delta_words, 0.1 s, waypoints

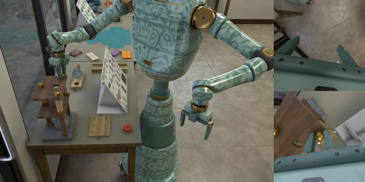R -389 743 1183, -1 100 0, 43 0 90, 25. L 267 761 796, 0 100 0, 74 0 -67, 110. Base. Camera 1051, 2 58 82, 100 -3 0

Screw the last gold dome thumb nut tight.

R right 2 down 5 near 1 cw 27 close 25 L left 1 near 1 B500500501
